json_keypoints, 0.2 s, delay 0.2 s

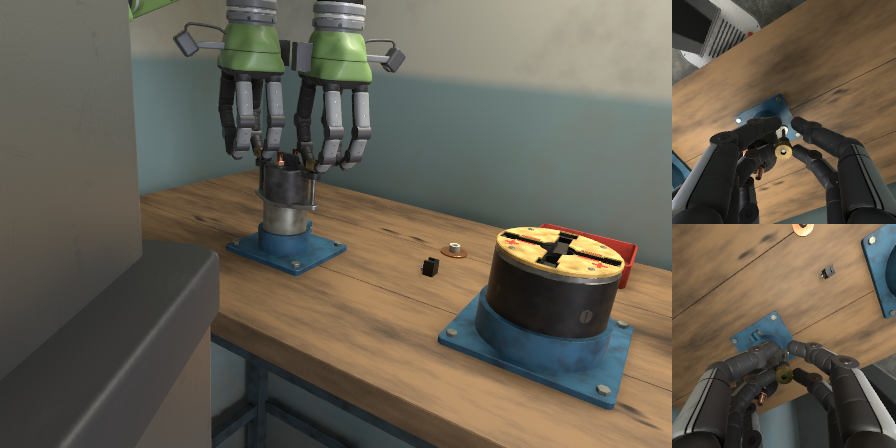R 448 -121 136, 0 0 -100, -85 -52 0, 8, tips 18 -13 145, 18 11 145, -18 16 146, -18 -17 147. L 471 -14 137, 0 0 -100, 85 53 0, 10, tips 18 15 146, 18 -11 145, -18 -17 146, -18 17 147. Camera -175 -173 274, 94 6 -34, 9 -99 7
{"right": {"points": [448.1, -121.0, 255.6, 459.6, -113.3, 135.6, 435.5, -128.1, 135.6], "thumb": [18.4, -12.9, 144.9], "index": [18.4, 11.4, 144.6], "middle": [-18.4, 16.4, 146.5], "ring": [-18.4, -17.0, 146.6]}, "left": {"points": [470.8, -14.7, 256.6, 483.4, -6.7, 136.6, 458.2, -22.3, 136.6], "thumb": [18.4, 14.8, 145.5], "index": [18.4, -10.8, 145.1], "middle": [-18.4, -17.3, 146.4], "ring": [-18.4, 17.0, 146.8]}}

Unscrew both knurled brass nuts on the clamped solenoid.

{"right": {"points": [436.8, -123.7, 255.5, 459.0, -125.0, 135.4, 414.1, -121.4, 135.5], "thumb": [18.4, -20.9, 146.9], "index": [18.4, 20.4, 146.6], "middle": [-18.4, 22.0, 146.4], "ring": [-18.4, -21.4, 146.7]}, "left": {"points": [481.2, -12.1, 256.0, 503.8, -13.5, 136.0, 458.4, -9.8, 136.0], "thumb": [18.4, 20.8, 146.5], "index": [18.4, -20.8, 147.1], "middle": [-18.4, -20.3, 146.4], "ring": [-18.4, 21.3, 146.8]}}
